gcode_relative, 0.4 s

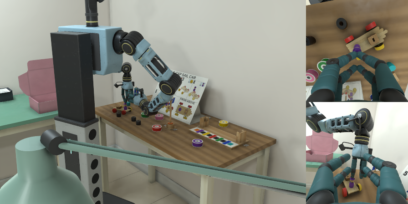R 372 -16 165, 43 87 24, 87 -47 14, 28, tips 18 -22 131, 19 22 131, -19 23 131, -19 -22 131. L 430 69 85, 0 0 -100, 48 88 0, 0, tips 19 6 131, 19 -7 131, -19 -6 131, -19 7 131. Base. Camera -1201 -1148 719, 81 51 -30, 53 -85 0

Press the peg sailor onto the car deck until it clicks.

T1 G91 G1 X-0.3 Y-0.1 Z0.2
T2 G91 G1 X-0.4 Y0.8 Z-9.9
T2 M100 (thumb) 0.0 -1.9 -0.8
T2 M100 (index) 0.0 3.5 -1.1
T2 M100 (middle) 0.0 3.8 -1.1
T2 M100 (ring) 0.0 -2.7 -1.1
